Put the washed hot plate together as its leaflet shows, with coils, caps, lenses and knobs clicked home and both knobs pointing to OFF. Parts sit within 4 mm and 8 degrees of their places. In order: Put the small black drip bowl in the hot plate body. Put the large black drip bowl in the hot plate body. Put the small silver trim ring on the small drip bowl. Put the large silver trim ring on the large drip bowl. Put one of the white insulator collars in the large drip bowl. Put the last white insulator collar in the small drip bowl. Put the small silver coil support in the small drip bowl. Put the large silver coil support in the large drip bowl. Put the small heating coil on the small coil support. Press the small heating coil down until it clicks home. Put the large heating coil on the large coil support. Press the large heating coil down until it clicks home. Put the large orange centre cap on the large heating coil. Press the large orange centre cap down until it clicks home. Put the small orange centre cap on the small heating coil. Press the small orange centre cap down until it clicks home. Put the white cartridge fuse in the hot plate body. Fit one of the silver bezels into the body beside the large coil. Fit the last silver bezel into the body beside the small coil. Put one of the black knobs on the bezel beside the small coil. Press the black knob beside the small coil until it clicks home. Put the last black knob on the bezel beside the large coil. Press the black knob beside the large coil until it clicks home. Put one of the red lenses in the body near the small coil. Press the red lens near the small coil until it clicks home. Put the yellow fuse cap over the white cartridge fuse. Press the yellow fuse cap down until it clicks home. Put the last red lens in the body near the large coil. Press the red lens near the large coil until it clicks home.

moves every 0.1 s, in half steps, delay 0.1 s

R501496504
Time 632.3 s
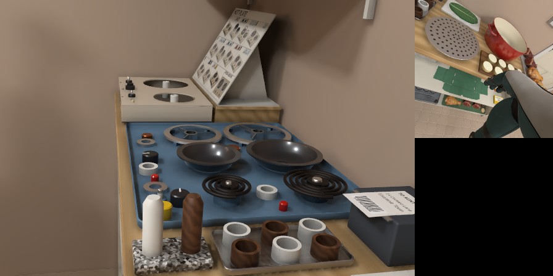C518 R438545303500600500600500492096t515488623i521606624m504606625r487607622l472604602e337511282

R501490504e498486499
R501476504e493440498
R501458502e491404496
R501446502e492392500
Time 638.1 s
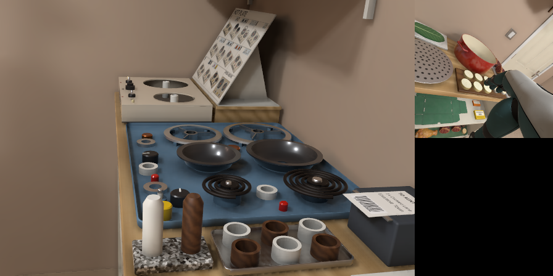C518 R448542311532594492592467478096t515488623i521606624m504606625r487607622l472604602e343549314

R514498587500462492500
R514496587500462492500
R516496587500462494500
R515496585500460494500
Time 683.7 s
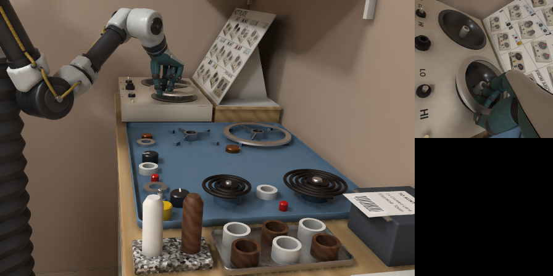C518 R472569559502600503547497588012t515531624i523558625m506559625r490543556l478542551e412560488

hold
hold
R496496499
hold
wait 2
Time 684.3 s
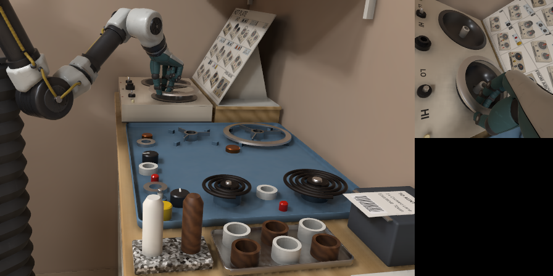C518 R472569558502600503547497588012t515531624i523558625m506559625r490543556l478542551e411560488

R502502506492498502500
R505508511487498506500
R505510511489500505500
R502508506494500502500
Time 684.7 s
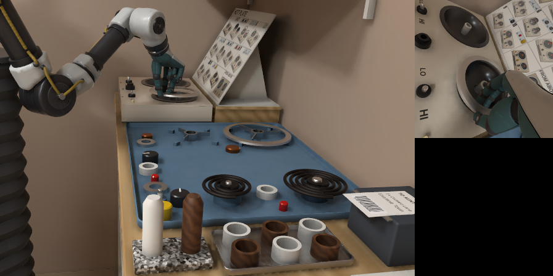C518 R473571560499600497547503588012t515531624i523558625m506559625r490543556l478542551e413558492

R498504501498500501500
R495502497
R494502493
R492502492503500497500
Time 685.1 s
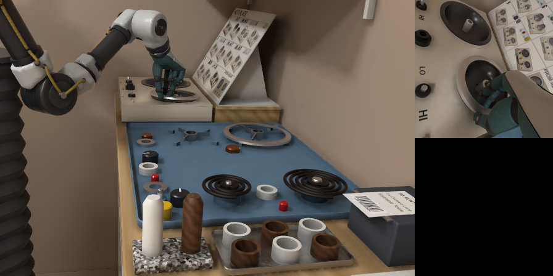C518 R472572559498600496547505588012t515531624i523558625m506559625r490543556l478542551e412559492

R494502493505500496500
R495502495505500496500
R498502499
hold
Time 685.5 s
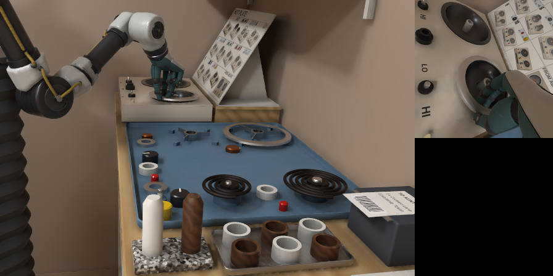C518 R472573559501600499547501588012t515531624i523558625m506559625r490543556l478542551e411560489

hold
hold
R499492502502500501500
R497482503
R497476503502500501500
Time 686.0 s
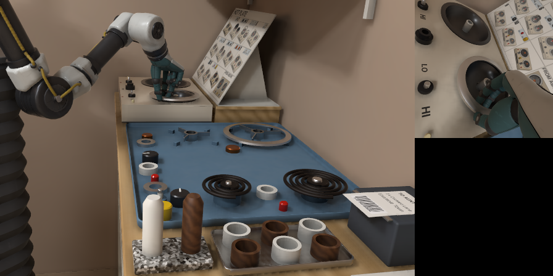C518 R472572559500600500547500588012t515531624i523558625m506559625r490543556l478542551e412560489

R496474501502500501500
R498482501502500501500
R498490501
hold
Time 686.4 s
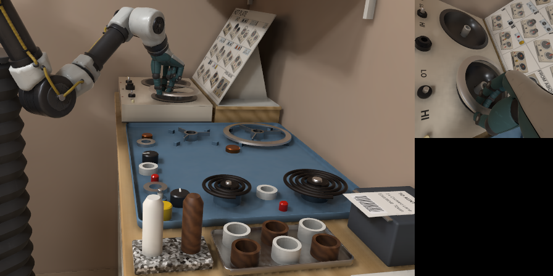C518 R472569559499600501547500588012t515531624i523558625m506559625r490543556l478542551e413559489

hold
R499504504496500499500
R502510506492500500500
R502510506492500500500
R499508502494500502500
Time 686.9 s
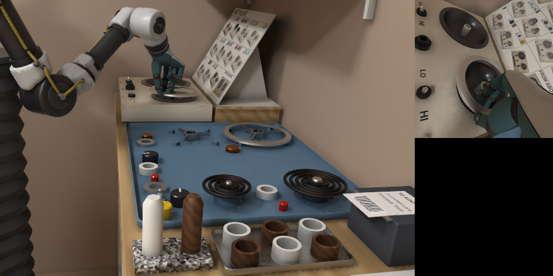C518 R472570560499600498547503588012t515531624i523558625m506559625r490543556l478542551e413559492

R498504501
R497502497
R494502493501500498500
R492502492503500497500
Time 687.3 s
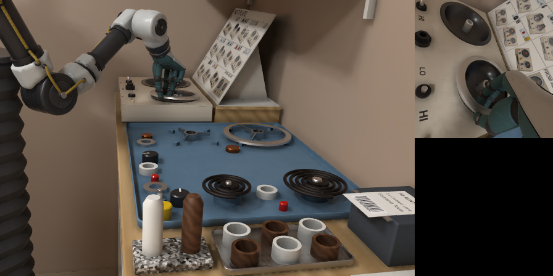C518 R472572560498600496547505588012t515531624i523558625m506559625r490543556l478542551e412559491

R492502494505500496500
R495502497505500496500
R498502499
R498502501
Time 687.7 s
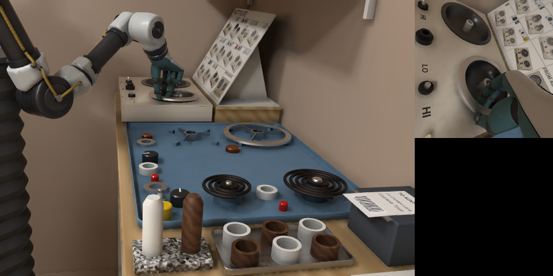C518 R472573559500600499547501588012t515531624i523558625m506559625r490543556l478542551e411560489

hold
hold
R498494501
R498488501502500501500
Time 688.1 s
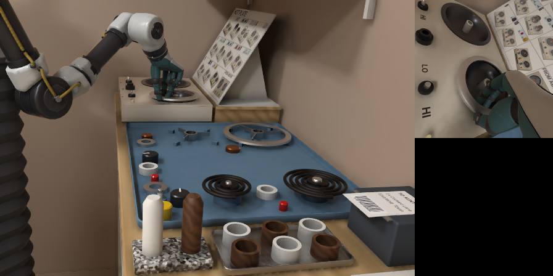C518 R472573559501600499547500588012t515531624i523558625m506558625r490543556l478542551e411560489

R498484501
R498482501
R498480501502500499500
R496480501
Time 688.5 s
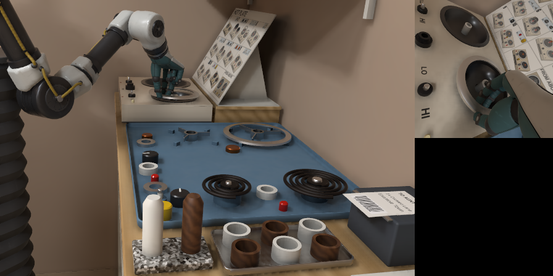C518 R472570559500600500547500588012t515531624i523558625m506559625r490543556l478542551e412560489

R496486501502500499500
hold
hold
Rt501509498m500495498
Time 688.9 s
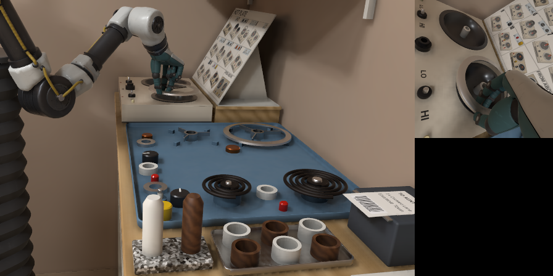C518 R472569559500600501547499588012t515531624i523558625m506559625r490543556l478542551e412559489

hold
R501502502498500501500
R504508505492502502500
R502510506490502503500
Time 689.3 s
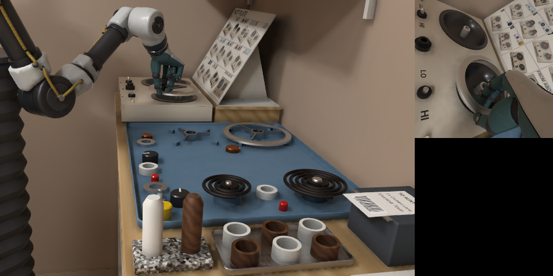C518 R472569559500600500547500588013t515531624i523558625m506559625r490543556l478542551e413559490

R499508504
R498506501496500501500
R498504499
R495502497499500498500
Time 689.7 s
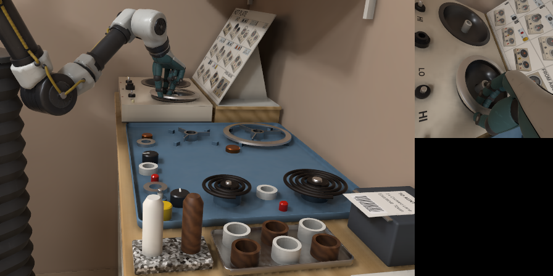C518 R473572560498600496548505588013t515531624i523558625m506559625r490543556l478542551e413559492

R492502494503500497500
R492502492
R494502493505500496500
R497502497
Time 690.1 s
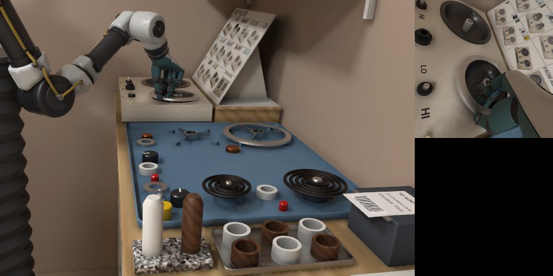C518 R472572559499600497548503588013t515531624i523558625m506559625r490543556l478542551e411560489

R498502501
Rt501511497i499494498
hold
Rt501512497
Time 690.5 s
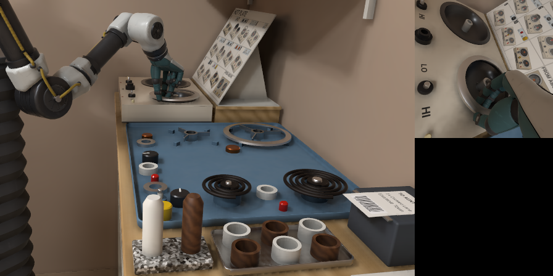C518 R472573559501600499548501588012t515530625i523558625m506558625r490543556l478542551e411560489

hold
hold
R499498504501500504500
R500494506498500509500
R502496506496500507500
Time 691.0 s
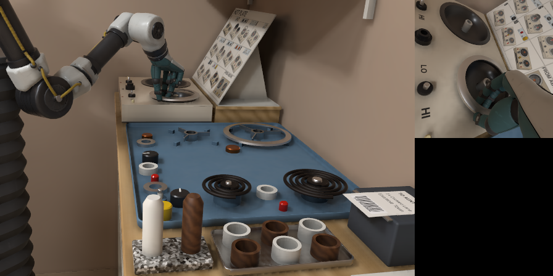C518 R472573559498600499548502588012t515531625i523558625m506558625r490543556l478542551e412559489

R501498504495500505500
R498498501
R496496499
hold
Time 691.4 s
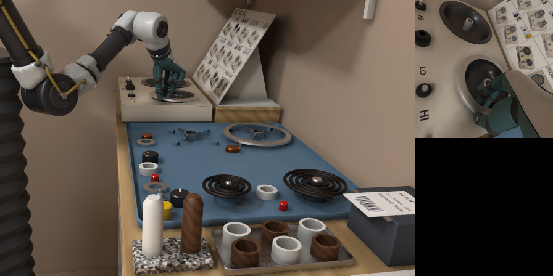C518 R472573559496600496548505588012t515531625i523558625m506559625r490543556l478542551e413559491

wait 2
R498498499
Rt501508498i499496499m500496499
R499496496t500503499i500499499m500499499
Rt500499500i500501500m500501500
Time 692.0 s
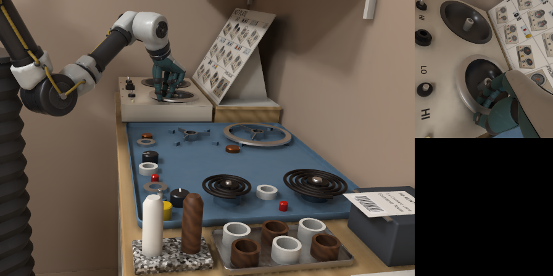C518 R472573559496600497548505588013t515531625i523558625m507559626r490543556l478542551e413559490

R498496499t500497500i500503500m500503500
Rt500495500i500505500m500505500
hold
Rt500499500i500504500m500504500r500498504l501498503
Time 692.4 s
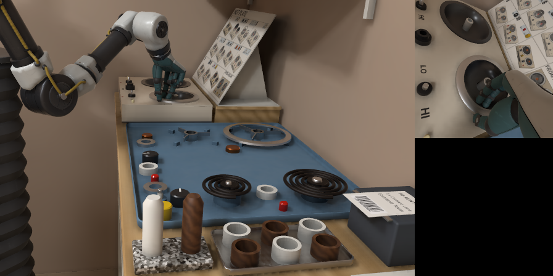C518 R472573559496600497548505588021t515526625i523562625m507563625r490543556l478542551e413559490

Rt500502500i500503500l500499503
Rr500498507l501498505
Rr500500504l500499503
R498494501t500498500i500503501m500503500r500500504
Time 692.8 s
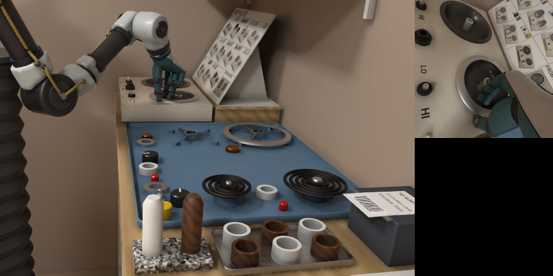C518 R472573559496600497548505588023t515527625i523565625m507566626r490541561l479540555e413559490

R503480497500502500500r500500502l500500502
R510466491499506498500i500502500r500500502
R532464473501518498500r500500502
R552476456501530498500l500500502
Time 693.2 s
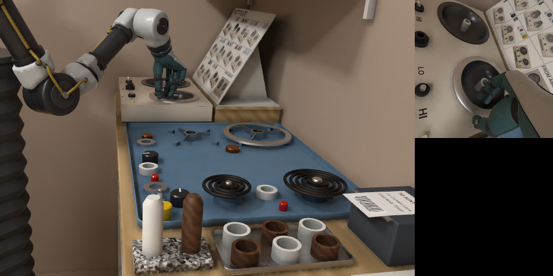C518 R474569558496600497550505586028t515525625i523568626m507568626r490541564l478540558e417558489

R567488444501536498500r500499501
R571498443501540498500
R569504443501540498500l501499501
R569506443501540498500
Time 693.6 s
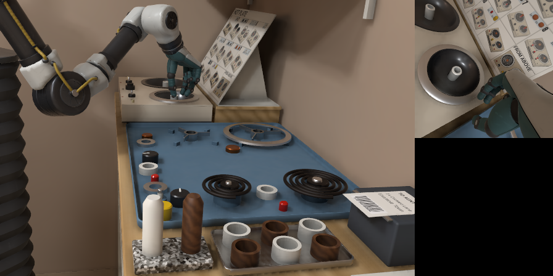C518 R488567547497600499571503571028t515525625i523568625m507569626r490540566l478540559e425556479

R569508443499538498500
R569508443499538498500
R570510445501540496500
R569512443501540496500
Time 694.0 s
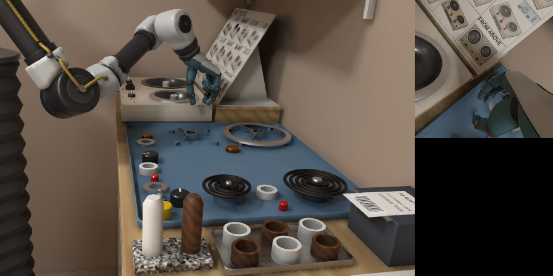C518 R503570536497600500587502550028t515525625i523568625m507569626r490540566l479539560e432552470

R566518446499538496500
R561524450499536496500
R541530468499526498500
R522532481499516498500
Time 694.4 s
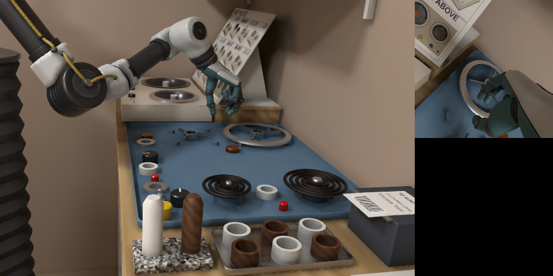C518 R516574526500600500597500525028t515525625i523568625m507569626r490540566l479539560e436550468

R507520494499508498500
hold
hold
hold
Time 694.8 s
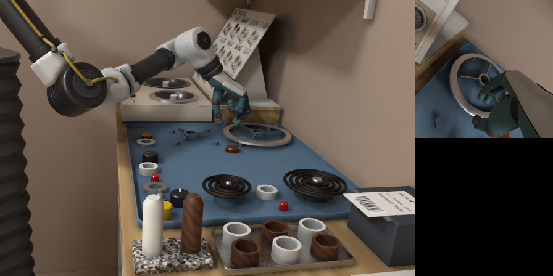C518 R518578524500600500598500520028t515525625i523568625m507569626r490540566l479539560e435550468

R496506501
R496518499
R496524499
R498524499
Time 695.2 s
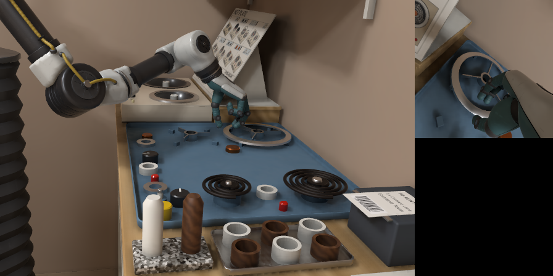C518 R518582524500600500598500520028t515525625i523568625m507569626r490540566l479539560e434551468

R498520501
R498516501t500506500i500495500m500494500
R498510501
Rt500506500i500495500m500494500
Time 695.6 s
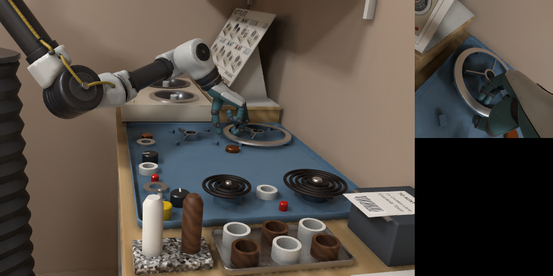C518 R518586524500600500598500521020t515529625i523564625m507564626r490540566l479539560e433552469

R498500499t500505500i500495500m500494500
Rt500505500i500495500m500494500
Rt500500499i500495500m500499500
R496498501t500505498i500499499m499498498
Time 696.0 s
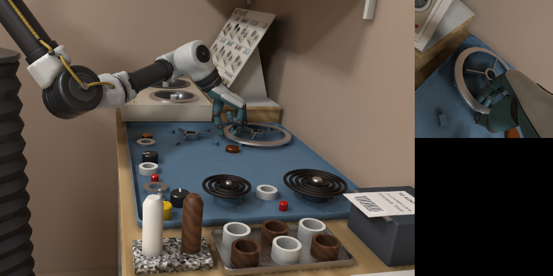C518 R518586524500600500598500521014t515531625i524560626m507560626r490540566l479539560e433552469

Rt501510497i499498499m499496498r500500498l500501498
Rt501515496i499496498m499494497r500500497l501500497
Rt501513497r500500497l501500497
Rr500500497l501500497
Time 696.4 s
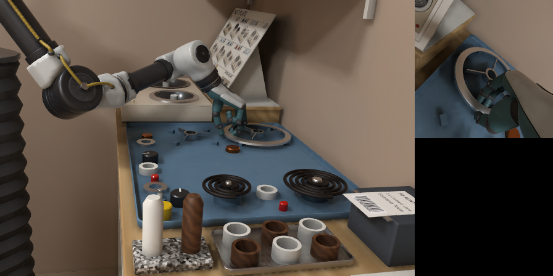C518 R518586524500600500598500521012t515533624i523561625m506561625r490540563l479539557e433552469

Rr500500497
Rr500500497l500500498
Rr500500497l500500498
R498496501
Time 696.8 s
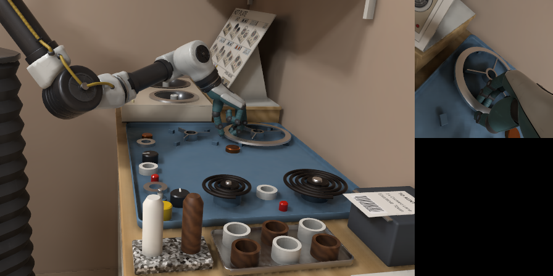C518 R518586524500600500598500521012t515533625i523561625m506561625r490540560l479539554e433552469

R498488501r500501497l500501498
R498482499499500498500
R498474499499500496500
R498472501501500496500i499494498r499501499l500501499
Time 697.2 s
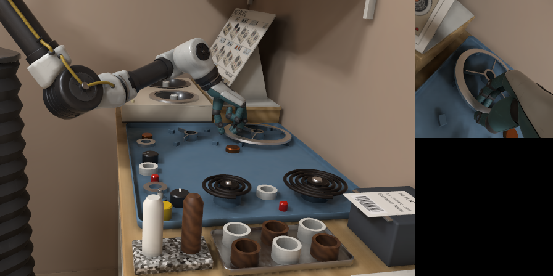C518 R518584524501600500598499521012t515533625i523561625m506561625r491541557l479540552e433552468

R498468501501500496500
R496470499
R496472499501500498500r500502499l500501499
R498478501501500498500
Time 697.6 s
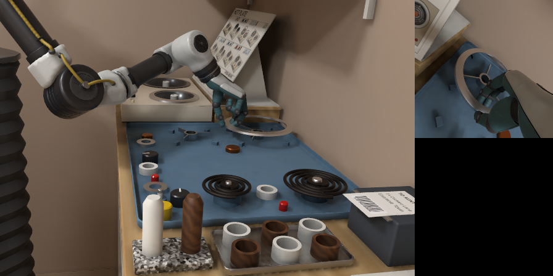C518 R518578524503600501598497520012t515533625i523561625m506561625r490542556l478542551e434551467

R498484501
hold
hold
hold
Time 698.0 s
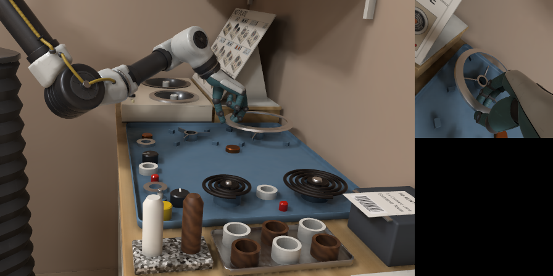C518 R518577524504600501598496520012t515533625i523561625m506561625r490543556l478542551e434551467

R484494496500498500500
R470490490500494500500
R453484482500488500500
R443480472500484500500
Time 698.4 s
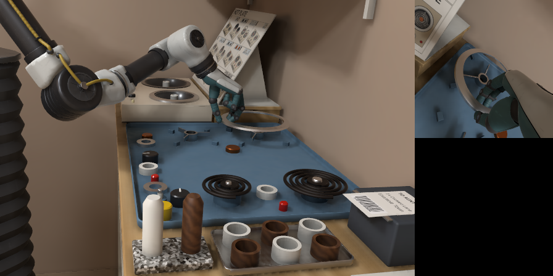C518 R513576523504600501597496524012t515533625i523561625m506561625r490543556l478542551e433551461

R428474464500478500500
R417472461500474500500
R405470466500470500500
R400470478500468500500
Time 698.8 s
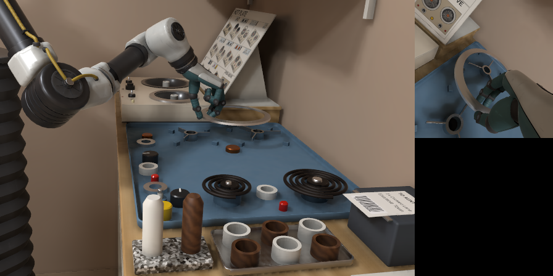C518 R496571514504600501590496543012t515533625i523561625m506560625r490543556l478542551e432545438

R403472508501466502500
R413476537501466502500
R430480563501468502500
R447484579501468502500
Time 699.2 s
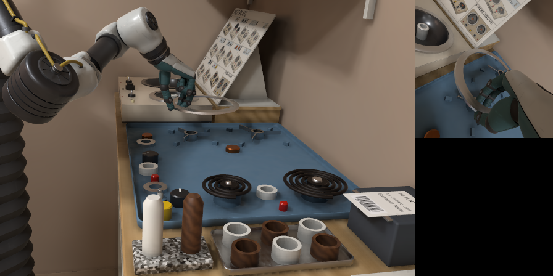C518 R481567519503600502580496560012t515533625i523561625m506560625r490543556l478542551e429545434

R461486590501466502500
R467488592498466501500
R474490594500466500500
R479492597500466500500
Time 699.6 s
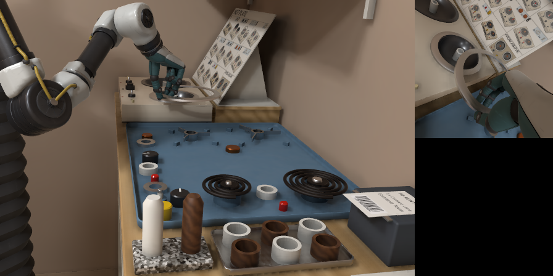C518 R474565537502600503564497577012t515533625i523561625m506561625r490543556l478542551e418559462

R484492598500466500500
R488492601500466500500
R490494600500468500500
R491494602502468499500
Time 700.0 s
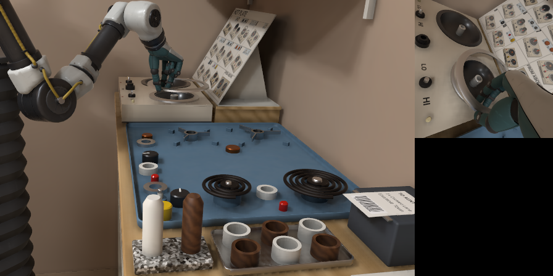C518 R471564557500600502544498590012t515533625i523561625m506561625r490543556l478542551e415559487

R491492602502468499500
R493492604502468499500
R494492605500468500500t500511496
R494494605500468500500
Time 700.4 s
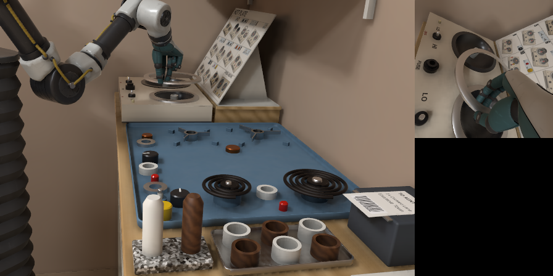C518 R470564578499600502523498597012t515533625i523561625m506560625r490543556l478542551e415552506

R492496600502468499500
R493500593502472499500
R495506578502476499500
R497514563502482499500
